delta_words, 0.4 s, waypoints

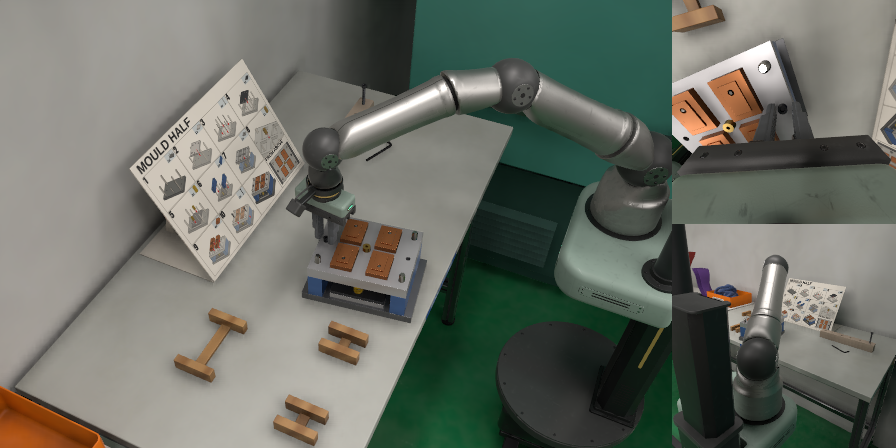R -23 1015 958, 0 100 0, -85 0 53, 21. Base. Camera 1991, 0 72 70, 100 0 0

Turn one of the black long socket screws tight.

R right 0 ccw 49 B500500500
